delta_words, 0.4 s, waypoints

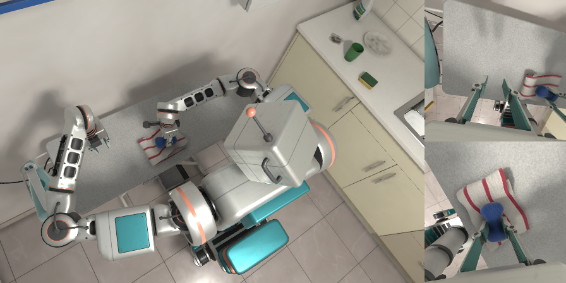R -10 1209 545, 0 100 0, -39 0 92, 35. L -268 1111 448, 7 100 5, 83 -9 55, 41. Camera 2141, 15 90 41, 99 -17 0

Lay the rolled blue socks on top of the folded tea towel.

R down 19 tipaway 0 close 1 L right 0
